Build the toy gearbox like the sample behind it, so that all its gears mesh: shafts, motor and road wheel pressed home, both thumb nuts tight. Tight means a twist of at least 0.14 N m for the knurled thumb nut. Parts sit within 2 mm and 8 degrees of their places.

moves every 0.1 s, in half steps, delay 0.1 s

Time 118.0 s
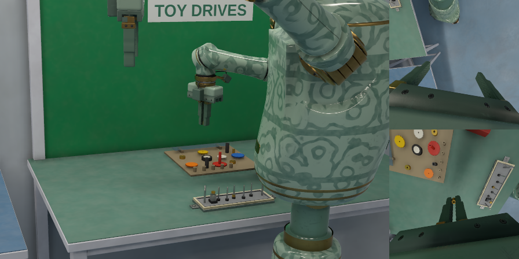C516 R511643745499600500572501431009e583598755 L468559568500600501504501400110e524513523

R535532402497522500500e522520477
R534534404500522500500e518526472
R535538405500522500500e518532467
R535542408499522501500e519538458
R532548411497522500500e521544449
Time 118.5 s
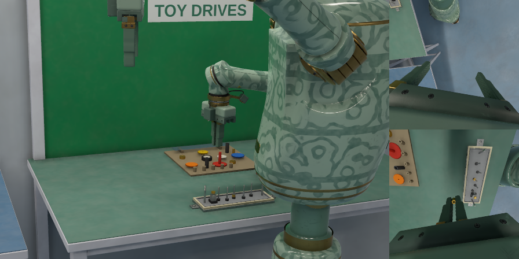C516 R521654720499600500557501418009e589606746 L468559568500600501504501400110e524513523

R530554418497522500500e524546437
R524566432500522500500e528544430
R521572449500520500500
R511560471
R505542490
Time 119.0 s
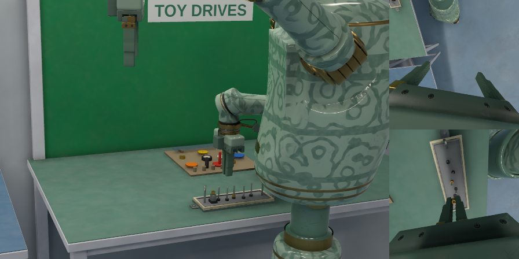C516 R527671703500600500541500409009e595615731 L468559568500600501504501400110e524513523

R501524499
R500512500
hold
R500500500
hold
hold
